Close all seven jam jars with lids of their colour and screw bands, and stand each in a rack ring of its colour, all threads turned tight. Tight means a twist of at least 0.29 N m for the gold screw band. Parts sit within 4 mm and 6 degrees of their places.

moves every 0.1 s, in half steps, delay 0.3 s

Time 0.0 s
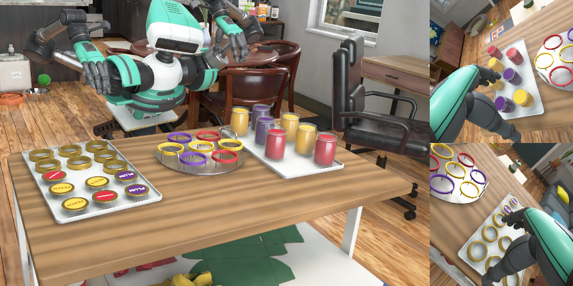C522 R411597590500600500567500426096t515488623i521606624m504606625r487607622l472604602e342584662 L512579640500600500433500575096t515512623i521394624m504394625r487393622l472396602e539566724

hold
R499492502e494506489 L497490503e504506489
R496474505498500499500e486508475 L496474505e508510475
R496454505e481498467 L495454507498500499500e507504466
R496444505e484482464 L496444505e498494467
R499444502e489472468 L497444503e493490469
R502454501500500500500e492468476 L503458499e490490475
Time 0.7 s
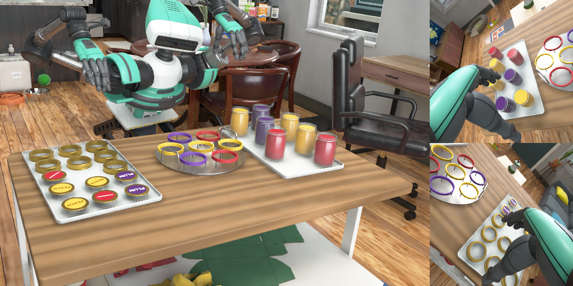C522 R411593590500600499567499426096t515488623i521606624m504606625r487607622l472604602e341585660 L512576641500600500433500575096t515512623i521394624m504394625r487393622l472396602e540567721

R503462497e493468480 L503466497e491490479
R506470496e493466485 L504474495502500501500e492486486
R506482496502500501500e493466489 L504484495e495486496
R503496497e496482494 L506500496502500501500
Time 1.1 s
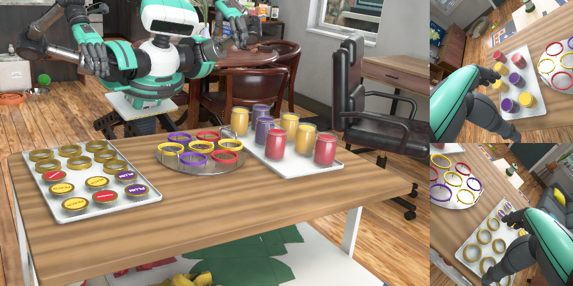C522 R410582591501600499567499426096t515488623i521606624m504606625r487607622l472604602e338580654 L511565641501600499433501575096t515512623i521394624m504394625r487393622l472396602e539565715

R503504499 L503506497502500501500
hold
L500496500
hold
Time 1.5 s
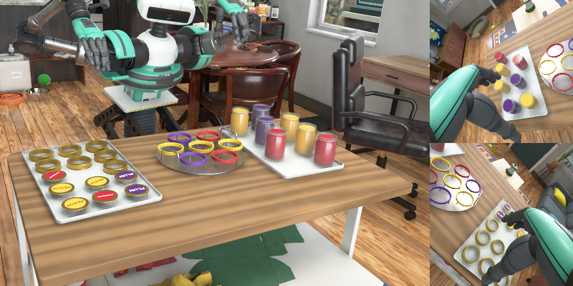C522 R411579590500600500567500426096t515488623i521606624m504606625r487607622l472604602e337574652 L512562641500600500434500575096t515512623i521394624m504394625r487393622l472396602e538562714

hold
B504497498
B512492494
B522486490
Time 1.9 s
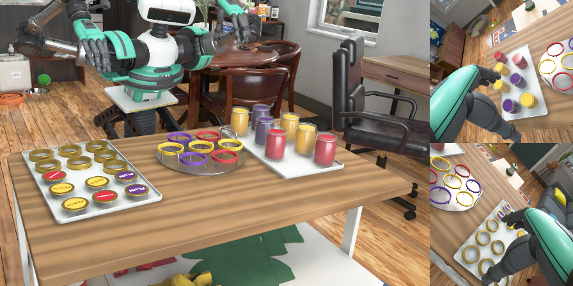C522 R411580590500600500567500426096t515488623i521606624m504606625r487607622l472604602e337575651 L512563640500600501433500575096t515512623i521394624m504394625r487393622l472396602e538563714

B530482487
B533480486
B532481486
B526484489
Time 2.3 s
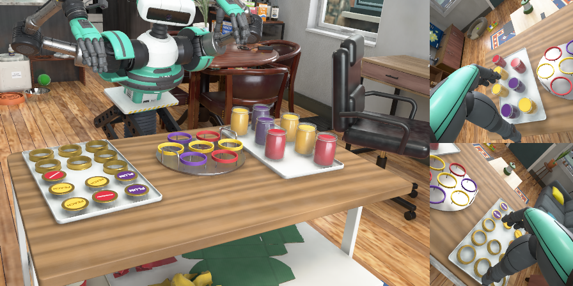C522 R410579584500600499566499425096t515488623i521606624m504606625r487607622l472604602e337574648 L511562633500600500435500576096t515512623i521394624m504394625r487393622l472396602e538563708

B518489492
B508495496
hold
hold
